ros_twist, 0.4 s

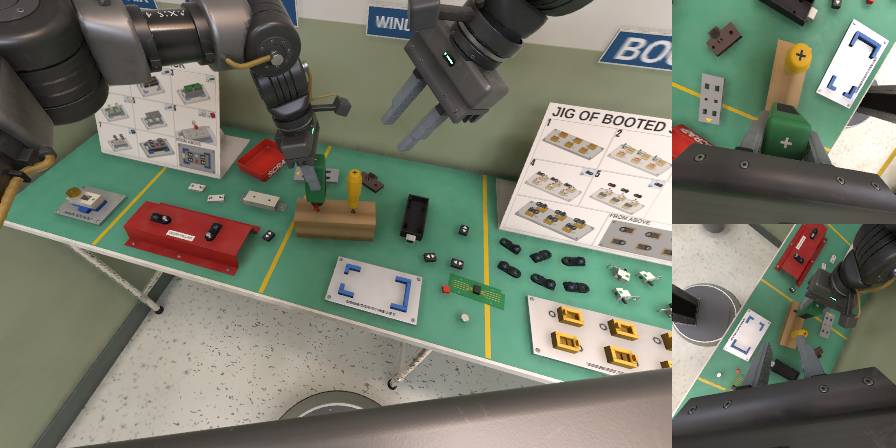R 452 -132 368, 17 44 -88, 88 33 33, 35. L 571 -17 183, -4 -22 -98, -98 18 0, 42. Base. Head -6 53. Camera 124 -8 607, 60 -7 -80, -11 -99 0

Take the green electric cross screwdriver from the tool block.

right_twist: {linear: {x: 0.000, y: 0.000, z: 0.000}, angular: {x: 0.00, y: 0.00, z: 0.00}}
right_gripper: {position: 0.035}
left_twist: {linear: {x: -0.002, y: 0.000, z: 0.054}, angular: {x: 0.00, y: 0.00, z: 0.00}}
left_gripper: {position: 0.030}
cmd_vel: {linear: {x: 0.000, y: 0.000}, angular: {z: 0.000}}
head: {pan: 0.00, tilt: 0.00}
